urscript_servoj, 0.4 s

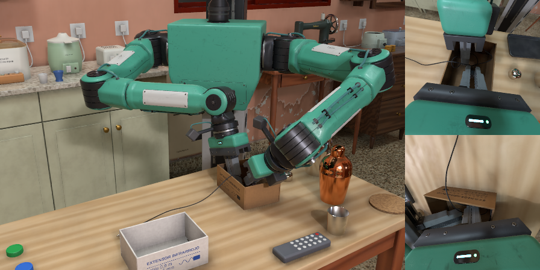R joints 82 4 -86 85 -108 75 122, 598 157 825, 21 27 -94, -62 -71 -34, 0. L joints 95 36 -111 71 143 -90 68, 609 197 843, -53 -48 -70, -67 74 0, 11. Torso joints 504. Camera 1542 287 1308, -91 -21 -35, -22 97 0
servoj([1.4340, 0.0761, -1.5032, 1.4843, -1.8856, 1.3105, 2.1363]) # right
rq_move(255) # right
servoj([1.6578, 0.6332, -1.9301, 1.2362, 2.5025, -1.5683, 1.1879]) # left
rq_move(229) # left
set_torso([0.504])

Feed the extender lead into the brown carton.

servoj([1.4342, 0.0738, -1.5033, 1.4814, -1.8846, 1.3114, 2.1357]) # right
rq_move(210) # right
rq_move(238) # left
